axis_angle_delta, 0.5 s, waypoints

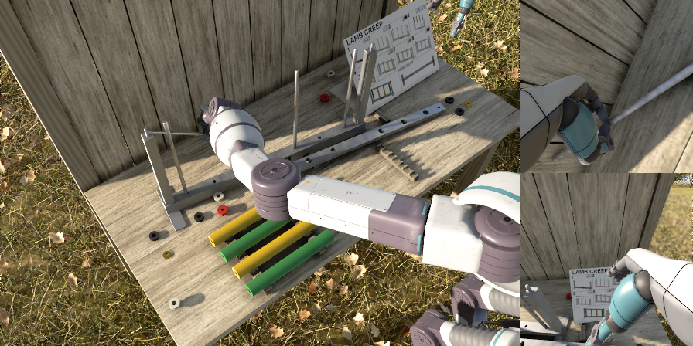R 638 -362 432, 19 43 -88, 91 -42 0, 119, tips 21 -14 152, 30 130 154, 6 130 154. L 1041 294 50, 20 38 -90, -88 47 0, 0, tips 24 -44 133, 28 -70 136, 8 -56 79. Base. Camera -1 826 1326, 49 -36 -80, -63 -78 -4

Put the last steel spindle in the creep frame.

right position: 0.0 0.0 0.0; thumb: 0.0 0.0 0.0; index: 0.0 0.0 0.0; middle: 0.0 0.0 0.0
left position: -8.5 2.8 4.3; rotation: -0.03 0.03 -1.00 10.0; gripper: 0.0; thumb: 0.3 -1.4 -0.7; index: 0.2 1.3 -0.7; middle: 0.0 0.0 0.0
base: 0.0 0.0 0.0
